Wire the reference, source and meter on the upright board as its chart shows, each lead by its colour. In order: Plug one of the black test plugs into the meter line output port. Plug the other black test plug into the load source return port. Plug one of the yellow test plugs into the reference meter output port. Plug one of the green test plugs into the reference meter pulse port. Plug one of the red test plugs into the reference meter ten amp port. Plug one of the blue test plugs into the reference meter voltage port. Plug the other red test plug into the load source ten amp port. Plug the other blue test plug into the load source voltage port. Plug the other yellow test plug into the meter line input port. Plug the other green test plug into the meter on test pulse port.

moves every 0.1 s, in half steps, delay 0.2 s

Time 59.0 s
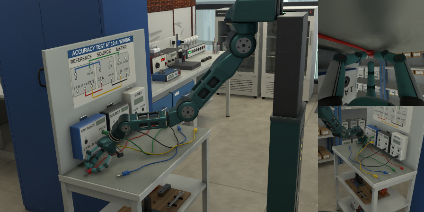C518 R418682609439564453528462412012t500483649i512507648m489506647e523626622

R500500500
hold
R499500498t500498501m496502502
R496500495
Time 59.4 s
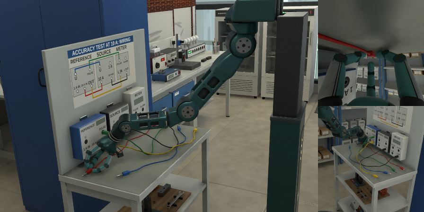C518 R418682609439564453528462412031t500476652i521512652m480512652e523626622

R491500493
R494500494
R497500497
hold
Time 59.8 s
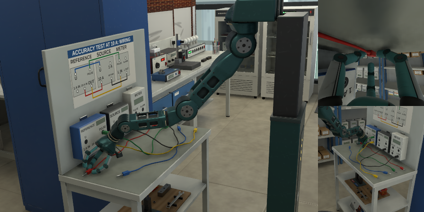C518 R417682608439564453528462412033t500475653i522512652m478513653e521624621

hold
R500502500t500503500i498499500m503498500
R500504500t500509500i493496500m508495500
R500506500t500512500i490494500m511494500
Rt500510500i490494500m507496500
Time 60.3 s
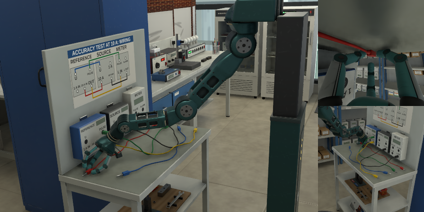C518 R417682608439564453528462412028t500478653i520512653m481511653e521624621

R500504500t500507496i491495495m510494494
Rt500512492i483490488m516491489
Rt500511493i485491489m513493491
Rt500510495i487493492m507496496
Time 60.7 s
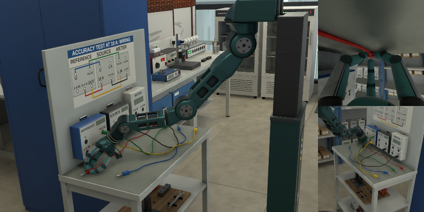C518 R417683608439564453528462412008t500485651i514508652m494503648e521624621

Rt500513493i483490489m508495494
Rt500516491i479488486m511493492
Rt500517490i478487484m513492490
Rt500519489i476486483m514492490
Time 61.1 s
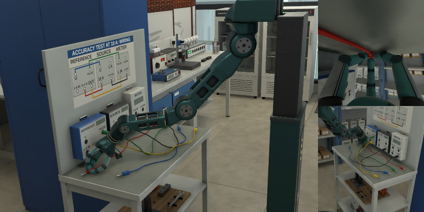C518 R417683608439564453528462412007t500486651i514508651m495503647e521624621

Rm494503505
R501504502m492504506
Rm491505506
Rm491505506
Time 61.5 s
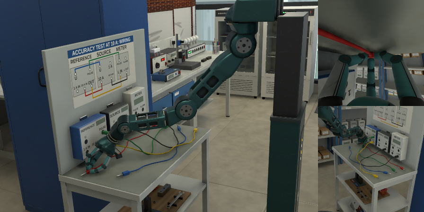C518 R417683608439564453528462412009t500486651i514508651m493504649e521624621

Rm499500500
Rt500518490m504498498
hold
hold
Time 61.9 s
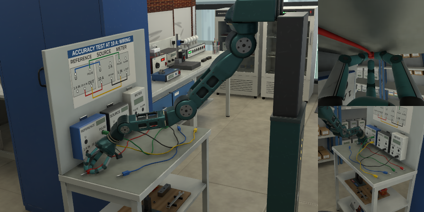C518 R417683608439564453528462412012t500486651i514508651m488507652e521624621

hold
hold
R511482494
R521462488
R526452484
